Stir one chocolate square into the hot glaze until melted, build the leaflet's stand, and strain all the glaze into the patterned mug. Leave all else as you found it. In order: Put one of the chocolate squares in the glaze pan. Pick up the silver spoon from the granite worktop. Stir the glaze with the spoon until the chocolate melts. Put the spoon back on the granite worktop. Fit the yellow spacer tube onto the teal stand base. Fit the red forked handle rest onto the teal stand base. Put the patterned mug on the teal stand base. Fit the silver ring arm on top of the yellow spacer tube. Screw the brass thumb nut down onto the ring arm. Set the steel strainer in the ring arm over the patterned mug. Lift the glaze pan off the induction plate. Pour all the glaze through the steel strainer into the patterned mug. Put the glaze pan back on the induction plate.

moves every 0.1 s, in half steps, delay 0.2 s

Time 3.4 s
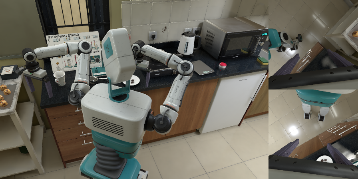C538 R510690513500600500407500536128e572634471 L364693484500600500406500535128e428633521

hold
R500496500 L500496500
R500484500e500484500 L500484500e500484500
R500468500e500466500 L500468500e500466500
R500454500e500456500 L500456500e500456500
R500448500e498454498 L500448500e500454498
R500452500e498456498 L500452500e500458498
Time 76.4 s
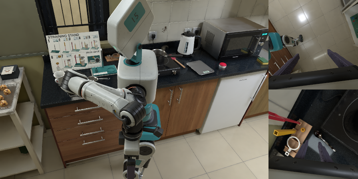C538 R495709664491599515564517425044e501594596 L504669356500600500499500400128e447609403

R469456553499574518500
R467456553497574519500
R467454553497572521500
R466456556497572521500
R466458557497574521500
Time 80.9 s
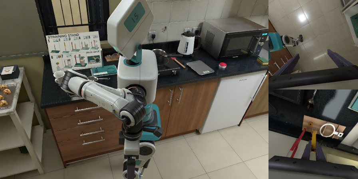C538 R477698694485594531413502450018e477610602 L504669356500600500499500400128e447609403

R497464492507438477500e502484488
R494474489508432473500
R489476481508430473500
R484476476506430475500
R484478474505438477500
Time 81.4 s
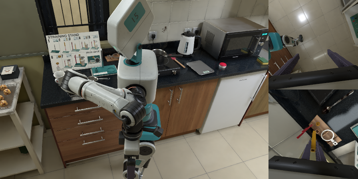C538 R476688692488595530451521415018e478606599 L504669356500600500499500400128e447609403

R484484472503450481500
R484486472504454483500e523468478
R486486472504454483500e565460489
R486484474504456483500e586464496
R484484476504456483500e579476499
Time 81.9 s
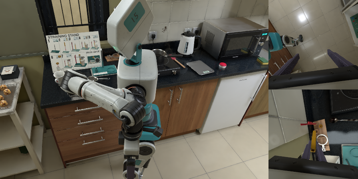C538 R472683684492595529506529405018e480599593 L504669356500600500499500400128e447609403

R484482474505446481500e568482498
R482482470505436477500e563488499
R481482466504430473500e561496503
R481482464504428473500e564504509
R481482466504428473500e565514517
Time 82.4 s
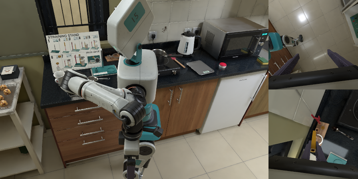C538 R466678675495596529564525427018e504592593 L504669356500600500499500400128e447609403

R481482466502428473500e563526527
R481482466500428474500e556536534
R481484464500430474500e546546540
R479482467500430474500e535550543
R479482469498428474500e513536531
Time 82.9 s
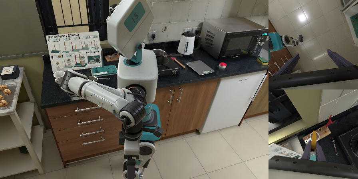C538 R461674666498596529598507480018e517597598 L504669356500600500499500400128e447609403

R482484470498428472500e496514513
R484484470498428472500
R484484470498428474500
R482486470498428474500
R481484468498428474500
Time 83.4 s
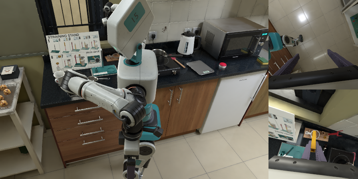C538 R456669658504596529586483547018e521604604 L504669356500600500499500400128e447609403

R481482466496428474500
R479482467494428475500
R479482467492428473500
R479482465492430473500
R478482463492430475500
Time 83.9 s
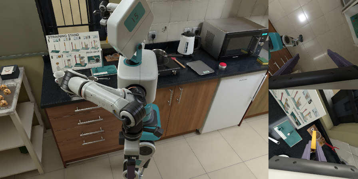C538 R450664649507595529530470590018e517604605 L504669356500600500499500400128e447609403

R476480461490428475500
R476480461490428473500
R476480461492428473500e470484488
R476478461492428475500e471480482
R476478461490430475500
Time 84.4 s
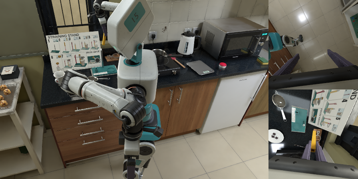C538 R444659638512595528459479589018e510603605 L504669356500600500499500400128e447609403

R479480465490434475500
R484486474493448481500
R490490483496464486500
R495494491497480492500
hold
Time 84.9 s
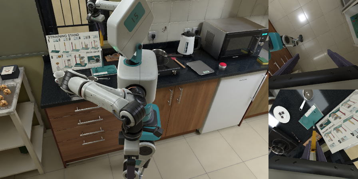C538 R439654630516594530414498552018e503600601 L504669356500600500499500400128e447609403

hold
hold
hold
hold
hold
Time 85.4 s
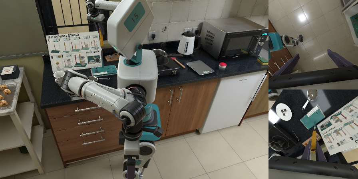C538 R438653629516594530412500547018e501600601 L504669356500600500499500400128e447609403

R499504496
R497508494
R497514490
R496518488498500502500
R497520492
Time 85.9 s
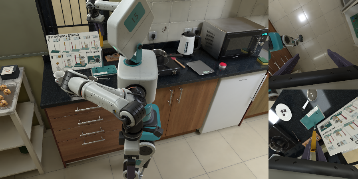C538 R438655628516594530412500547018e501600601 L504669356500600500499500400128e447609403

R497520496
R500518498
R500516500
R500512500
R500508500
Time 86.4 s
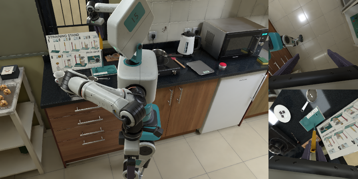C538 R437660626515594529412500547018e502601602 L504669356500600500499500400128e447609403

hold
hold
hold
R500498498
hold
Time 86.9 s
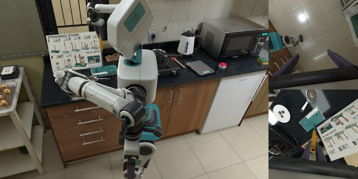C538 R437662626515594529412500547018e502602603 L504669356500600500499500400128e447609403

hold
hold
R500502500
hold
R500504500
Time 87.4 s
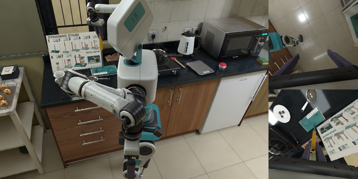C538 R437661626515594529412500547018e502602603 L504669356500600500499500400128e447609403

R500506500
R500508500
R500508500
R500506500
hold
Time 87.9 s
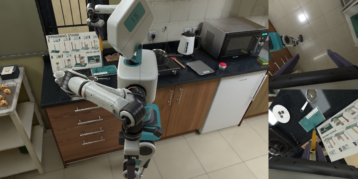C538 R437663626515594529412500547018e502602604 L504669356500600500499500400128e447609403

hold
hold
R500514500
R500530500
R500550500
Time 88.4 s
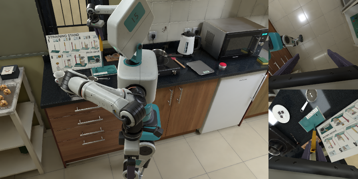C538 R437664626515594529412500547018e502602604 L504669356500600500499500400128e447609403

R500568500
R500580500
R500586500
R500588500
R500586502
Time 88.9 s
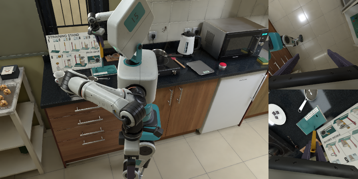C538 R437681626515594530412500547018e501607607 L504669356500600500499500400128e447609403

R500576502
R500564502
R502546502
R502530502
R500516502
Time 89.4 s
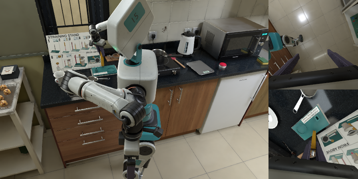C538 R437702626516594530412500547018e498614612 L504669356500600500499500400128e447609403

R500510502498500500522
hold
hold
hold
hold
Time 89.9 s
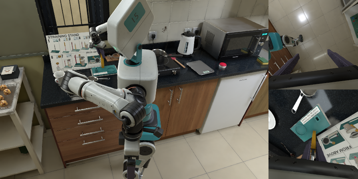C538 R437705626515594530411500546018e497615613 L504669355500600500499500400128e447609403

hold
hold
hold
hold
R500486500
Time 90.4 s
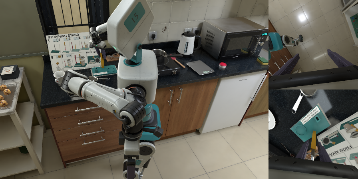C538 R437705626515594529411500546040e497616613 L504669356500600500499500400128e447609403

R500470500
R502452502500504502500
R505442505501512504495
R512448514503528508500
R517464522506544513500
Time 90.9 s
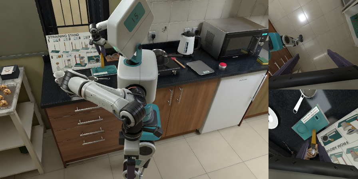C538 R437697627515595529413499549040e499614612 L504669356500600500499500400128e447609403

R520480529507558519500
R525490533509566523500
R525494535509570523500
R525494535509570523500e527486490
R525492535509570523500e527484488
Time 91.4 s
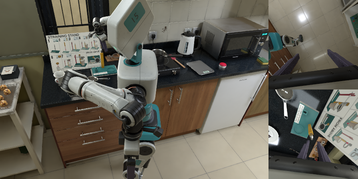C538 R443690634513595528448483584035e507611610 L504669356500600500499500400128e447609403

R527492534509570523500e525486488
R525492535509570523500e525486488
R525494535507570523500e523488489
R525494535505570523500
R525494535505570523500
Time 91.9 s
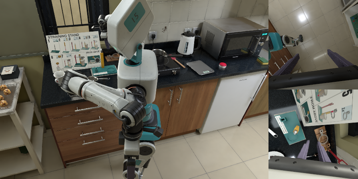C538 R450688643510596527516471594035e514607608 L504669356500600500499500400128e447609403

R525492535505572523500
R525492535505572521500
R525494535505570521500
R527494534505570521500
R527492534503570524500
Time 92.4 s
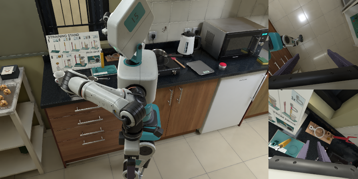C538 R458686654506596526582480554035e519604605 L504669356500600500499500400128e447609403

R525492535503570524500
R525494535503570522500
R525494535503570520500
R525494535503572522500
R527494534501572522500
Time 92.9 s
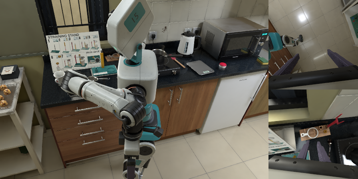C538 R465684664503597526600500490035e521602602 L504669356500600500499500400128e447609403

R525492533499570522500
R523494533499570520500
R523494531501570520500
R520494529501572522500
R520494529499572522500
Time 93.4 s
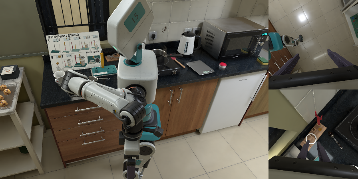C538 R471683672500597525574516435035e521601602 L504669356500600500499500400128e447609403

R522494529499570522500
R522494529499570520500
R523494531497572521500
R523494533497572521500
R525494535497570521500
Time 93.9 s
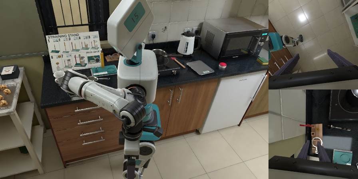C538 R477681680497597525511525404035e519601601 L504669356500600500499500400128e447609403

R528494536495570521500
R528494536495570521500
R528492538495570521500
R530492540495570521500e495524521
R530492540495568519500e495526521
